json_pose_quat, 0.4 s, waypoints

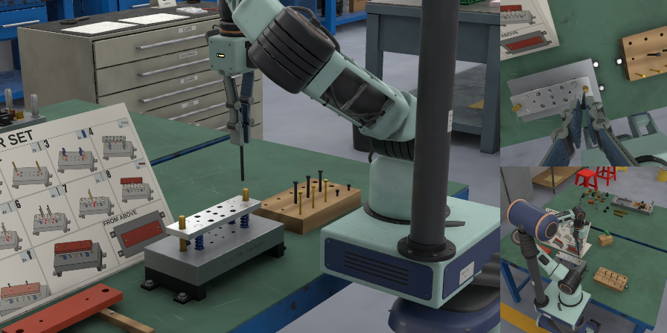R 322 99 1060, 0 -1 -100, 0 -100 1, 8. Base. Camera -624 1220 1484, 60 -73 -32, -77 -63 -1
{"arm": {"position": [0.322, 0.099, 1.060], "rotation": [0.007, 1.000, 0.000, 0.000], "gripper": 0.008}, "base": [0.000, 0.000, 0.000]}

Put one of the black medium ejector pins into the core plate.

{"arm": {"position": [0.307, 0.186, 1.082], "rotation": [0.003, 1.000, 0.002, -0.002], "gripper": 0.000}}
